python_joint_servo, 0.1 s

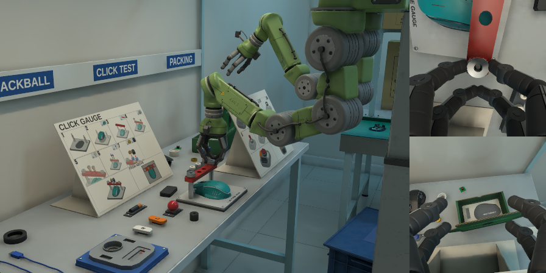R joints 22 -1 79 65 57 -128 126, 603 -352 365, 67 -6 -74, -9 -100 0, 74, tips 18 -45 146, 18 45 147, -18 45 147, -18 -45 147. L joints -19 -8 63 59 62 -150 -93, 488 57 99, 0 -1 -100, 99 11 0, 20, tips 20 18 146, 18 -18 146, -18 -5 145, -18 5 145. Torso joints 710. Base. Camera -142 1380 562, 43 -86 -25, -89 -45 1
right.servo_j([0.377, -0.017, 1.382, 1.142, 1.002, -2.242, 2.199])
right.gripper.move(0.074)
right.move_thumb(0.018, -0.045, 0.146)
right.move_index(0.018, 0.045, 0.147)
right.move_middle(-0.018, 0.045, 0.147)
right.move_ring(-0.018, -0.045, 0.147)
left.servo_j([-0.328, -0.146, 1.099, 1.033, 1.079, -2.610, -1.626])
left.gripper.move(0.020)
left.move_thumb(0.020, 0.018, 0.146)
left.move_index(0.018, -0.018, 0.146)
left.move_middle(-0.018, -0.005, 0.145)
left.move_ring(-0.018, 0.005, 0.145)
torso.move(0.710)
base.move(0.000, 0.000, 0.000)

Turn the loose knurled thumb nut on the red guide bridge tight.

right.servo_j([0.378, -0.018, 1.383, 1.143, 1.003, -2.243, 2.199])
right.gripper.move(0.075)
left.servo_j([-0.330, -0.151, 1.091, 1.053, 1.098, -2.632, -1.719])
left.gripper.move(0.005)
left.move_thumb(0.018, -0.009, 0.133)
left.move_index(0.021, 0.019, 0.125)
left.move_middle(-0.018, 0.028, 0.122)
left.move_ring(-0.018, -0.028, 0.122)
